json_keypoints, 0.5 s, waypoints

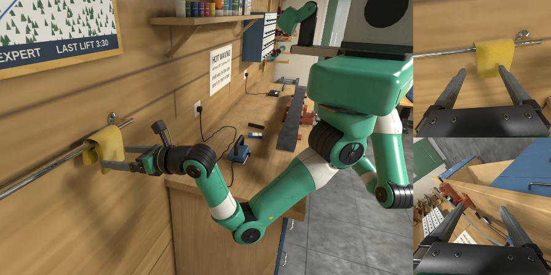R 170 -375 948, 59 -60 -54, 23 76 -60, 80. L 422 544 1250, 93 31 -19, 32 -95 0, 75. Base. Camera -143 805 1590, 61 -65 -44, -73 -68 0
{"right": {"points": [99.8, -302.3, 1012.5, 158.5, -412.9, 977.9, 181.6, -336.6, 917.5]}, "left": {"points": [309.9, 506.9, 1272.6, 436.7, 499.2, 1250.0, 406.9, 589.1, 1250.3]}, "base": [0.0, 0.0, 0.000]}

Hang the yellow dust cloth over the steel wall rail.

{"right": {"points": [99.7, -302.2, 1012.5, 158.5, -412.9, 977.9, 181.5, -336.6, 917.5]}, "left": {"points": [242.6, 482.3, 1287.5, 368.9, 471.0, 1258.7, 337.8, 565.9, 1258.4]}, "base": [-0.4, -0.2, 0.000]}
